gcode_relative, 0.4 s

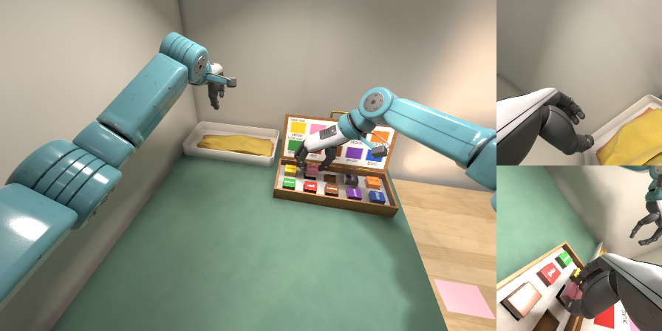R 652 -179 52, 16 -2 -99, 16 99 1, 28, tips 15 25 124, 21 69 125, 4 68 125. L 781 87 193, 33 -4 -94, -94 10 -33, 33, tips 15 -23 124, 21 -71 125, 4 -71 125. Base. Head 0 40. Camera 174 0 459, 76 0 -64, 0 -100 0

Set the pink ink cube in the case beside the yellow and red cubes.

T1 G91 G1 X1.0 Y1.3 Z-7.4 A0.0 B0.0 C0.0 S13.5
T2 G91 G1 X0.0 Y0.0 Z0.0 A0.0 B0.0 C0.0 S33.0
